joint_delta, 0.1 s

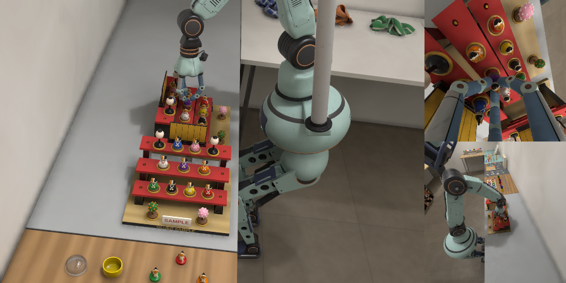R joints -22 7 122 7 41 -103, 323 173 876, -6 13 -99, -49 86 15, 12, tips 0 -15 146, 12 6 145, -12 7 145. Torso joints 171. Base. Camera 280 1530 1808, -3 -77 -63, -99 -5 11

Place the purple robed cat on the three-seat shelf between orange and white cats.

R487508487464514535488t500511495i489492494m511491493 B500500500
